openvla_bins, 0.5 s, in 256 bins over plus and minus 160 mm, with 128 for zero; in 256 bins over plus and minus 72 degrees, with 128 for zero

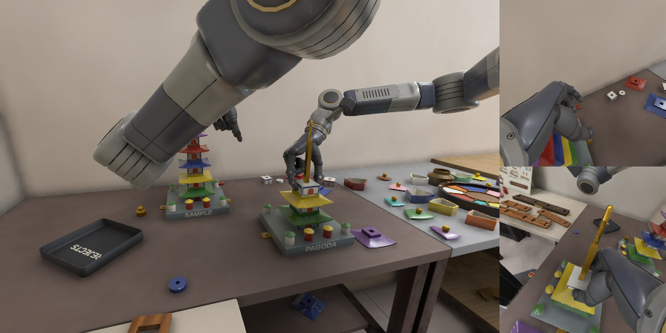R 136 44 580, 11 99 -13, -96 7 -26, 26, tips 15 19 124, 15 74 125, 6 45 63, -10 43 56, -22 42 51. L -40 -98 742, 35 86 36, 23 29 -93, 38, tips 15 -10 124, 15 -83 125, 6 -43 74, -10 -40 66, -22 -39 59. Camera 334, 1 -96 -29

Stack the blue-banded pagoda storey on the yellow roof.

126 119 131 128 127 128 88 127 110 130 127 145 131 128 128 128 128 128 128 128 128 128 128 128 128 128 128 128 101 128 128 128 128 128 128 128 128 128 128 128 128 128 128 128
